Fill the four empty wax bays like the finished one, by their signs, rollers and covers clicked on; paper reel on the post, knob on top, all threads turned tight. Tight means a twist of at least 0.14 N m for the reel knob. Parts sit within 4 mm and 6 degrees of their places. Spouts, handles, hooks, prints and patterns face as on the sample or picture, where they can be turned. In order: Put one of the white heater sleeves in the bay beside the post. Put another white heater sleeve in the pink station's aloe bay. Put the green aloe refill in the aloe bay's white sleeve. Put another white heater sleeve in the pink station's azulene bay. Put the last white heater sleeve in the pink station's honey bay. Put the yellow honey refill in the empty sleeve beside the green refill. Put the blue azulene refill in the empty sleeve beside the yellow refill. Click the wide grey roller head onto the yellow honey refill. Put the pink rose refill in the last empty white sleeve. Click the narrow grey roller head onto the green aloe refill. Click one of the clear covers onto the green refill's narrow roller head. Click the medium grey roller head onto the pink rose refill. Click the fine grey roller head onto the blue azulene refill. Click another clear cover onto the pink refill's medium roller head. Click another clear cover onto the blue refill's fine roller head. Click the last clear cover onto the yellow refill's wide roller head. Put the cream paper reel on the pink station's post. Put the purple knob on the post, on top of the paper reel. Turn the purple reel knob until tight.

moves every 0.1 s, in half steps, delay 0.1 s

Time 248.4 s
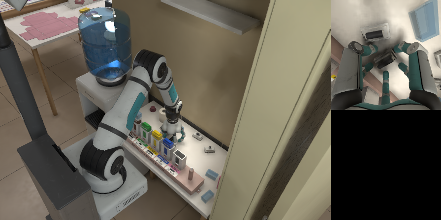C543 R516793505500600500577500437070t500457647i541487647m525535647r475535647l459487647e490643459

R500506497m497496500r503496500l505502500
R500502497t500505500i495501500m497496500r503496500l505502500
Rt500505500i495501500m497496500r503496500l505502500
Rt500505500i495501500m497496500r503496500l505502500
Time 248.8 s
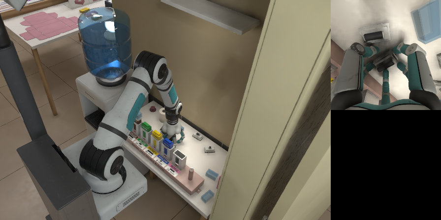C543 R516795505500600500577500437060t500462647i537488647m522531647r477531647l462488647e490644459

Rt500505500i495501500m497496500r503496500l505501500
Rt500505500i495502500m497496500r503496500l505501500
Rt500505500i500500499m497496500r503496500l501500500
Rt500505500i500500499m497496500r503496500
